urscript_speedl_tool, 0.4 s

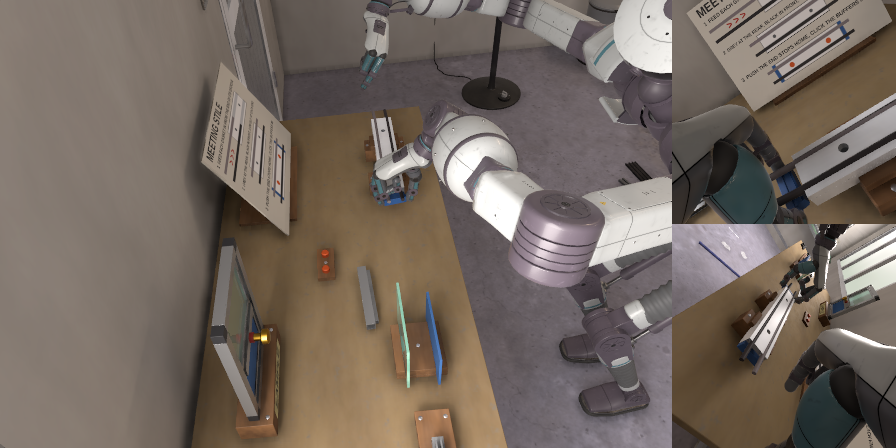R -4 881 1455, -44 90 -2, 2 -1 -100, 47, tips 22 12 153, 22 104 155, 9 55 93. L 53 960 1014, 0 100 1, 100 0 5, 31, tips 25 -23 153, 22 -92 155, 9 -56 78. Base. Camera 1024, -7 71 70, 100 10 0

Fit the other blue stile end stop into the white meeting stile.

speedl(in_tool([0.000, 0.000, 0.000, 0.00, 0.00, 0.00]), a=5) # right
rq_move(154) # right
set_thumb([0.000, 0.000, 0.000]) # right
set_index([0.000, 0.000, 0.000]) # right
set_middle([0.000, 0.000, 0.000]) # right
speedl(in_tool([0.020, -0.003, 0.006, 0.00, 0.00, 0.00]), a=5) # left
rq_move(221) # left
set_thumb([-0.003, 0.000, 0.002]) # left
set_index([0.000, 0.000, 0.000]) # left
set_middle([0.000, 0.000, 0.000]) # left
set_base([0.000, 0.000, 0.000])
